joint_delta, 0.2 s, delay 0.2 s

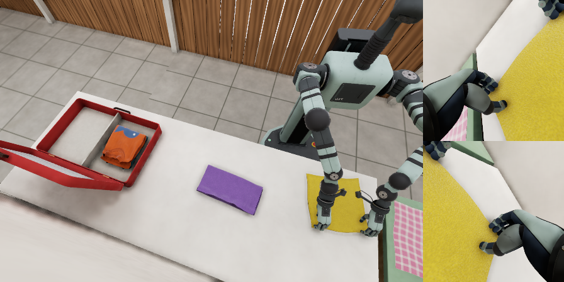R joints 106 4 32 71 26 6 -16, 656 -92 15, 5 1 -100, 100 5 5, 34, tips 12 15 104, 17 63 106, 3 62 105, -11 63 102. L joints 95 15 60 68 40 17 -39, 658 98 15, 6 -1 -100, -100 5 -6, 33, tips 12 -17 104, 17 -62 105, 3 -63 105, -10 -63 102. Torso joints 687. Base. Camera 886 -561 1082, -48 -6 -87, -12 99 0

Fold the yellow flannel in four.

R499502499510499509502488t500505500i500492500m500493500r500494500 L499504498511499507504488t501493500i500507500m500508500r500507500 B500500500
